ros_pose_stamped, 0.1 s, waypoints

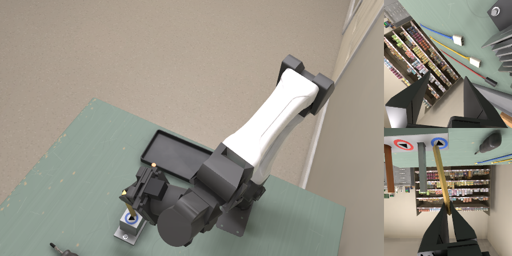R 283 -106 168, 94 -8 -34, 2 99 -17, 11. L 285 322 115, 83 -26 -50, -12 78 -61, 75. Camera 132 216 845, 11 -62 -78, -93 -34 15
right_pose: {position: {x: 0.2825, y: -0.1057, z: 0.1682}, orientation: {x: -0.041, y: 0.819, z: -0.075, w: 0.568}}
right_gripper: {position: 0.0106}
left_pose: {position: {x: 0.2848, y: 0.3224, z: 0.1152}, orientation: {x: -0.205, y: 0.841, z: -0.258, w: 0.430}}
left_gripper: {position: 0.0750}

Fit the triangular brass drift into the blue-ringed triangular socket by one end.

right_pose: {position: {x: 0.2824, y: -0.1058, z: 0.1637}, orientation: {x: -0.041, y: 0.818, z: -0.070, w: 0.569}}
right_gripper: {position: 0.0015}
left_pose: {position: {x: 0.2848, y: 0.3223, z: 0.1153}, orientation: {x: -0.204, y: 0.841, z: -0.258, w: 0.430}}
